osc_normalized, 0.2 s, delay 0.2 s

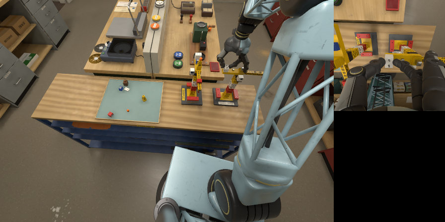R 692 64 1126, 4 -2 -100, 17 -98 2, 19, tips 0 -23 176, 30 102 174, 0 19 178, -30 95 176. Base. Camera 3 221 1698, 47 13 -87, 28 -96 0

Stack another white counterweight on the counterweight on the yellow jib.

[0.000, 0.000, 0.000, 0.000, 0.000, 0.000, 0.73, 0.000, -0.019, 0.007, 0.000, -0.007, 0.007, 0.000, 0.019, 0.006, 0.000, 0.000, 0.000, 0.000, 0.000, 0.000]
